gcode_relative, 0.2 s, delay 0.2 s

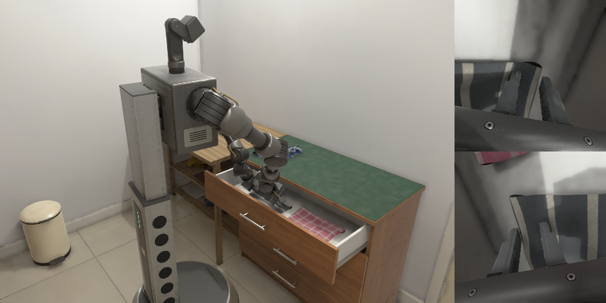R 565 -58 638, 59 9 -80, -79 -12 -60, 26. L 539 121 640, 59 9 -80, 79 12 60, 26. Base. Camera -477 -1313 1670, 45 79 -41, 87 -50 -2

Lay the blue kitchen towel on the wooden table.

T1 G91 G1 X-1.0 Y0.1 Z6.4 A0.0 B-0.4 C0.0 S26.2
T2 G91 G1 X-0.5 Y0.0 Z5.9 A0.0 B-0.3 C0.0 S26.4
